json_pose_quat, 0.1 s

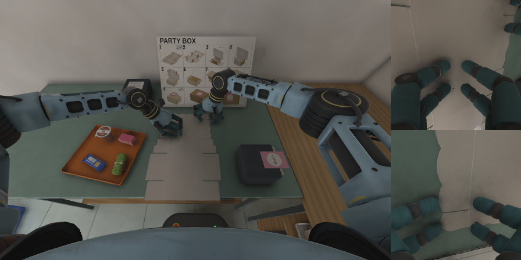R 554 -47 0, -2 25 -97, -3 97 25, 36, tips 19 -26 110, 19 27 111, -19 26 110, -19 -26 110. L 472 78 22, 0 -52 -85, -1 -85 52, 13, tips 19 15 131, 19 -15 131, -19 -14 131, -19 15 131. Base. Head 0 54. Camera 125 0 516, 58 0 -81, 0 -100 0
{"right": {"position": [0.554, -0.047, 0.000], "rotation": [0.007, 0.017, -0.992, -0.124], "gripper": 0.036, "thumb": [0.019, -0.026, 0.110], "index": [0.019, 0.027, 0.111], "middle": [-0.019, 0.026, 0.110], "ring": [-0.019, -0.026, 0.110]}, "left": {"position": [0.472, 0.078, 0.022], "rotation": [0.272, 0.962, -0.004, 0.004], "gripper": 0.013, "thumb": [0.019, 0.015, 0.131], "index": [0.019, -0.015, 0.131], "middle": [-0.019, -0.014, 0.131], "ring": [-0.019, 0.015, 0.131]}, "base": [0.000, 0.000, 0.000], "head": [0.001, 0.949]}

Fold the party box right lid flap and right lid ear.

{"right": {"position": [0.554, -0.036, -0.002], "gripper": 0.037, "thumb": [0.019, -0.027, 0.110], "index": [0.019, 0.027, 0.110], "middle": [-0.019, 0.027, 0.111], "ring": [-0.019, -0.027, 0.110]}, "left": {"position": [0.472, 0.079, 0.017], "rotation": [0.272, 0.962, -0.004, 0.002], "gripper": 0.023, "index": [0.019, -0.024, 0.134], "middle": [-0.019, -0.028, 0.134]}, "head": [0.002, 0.948]}
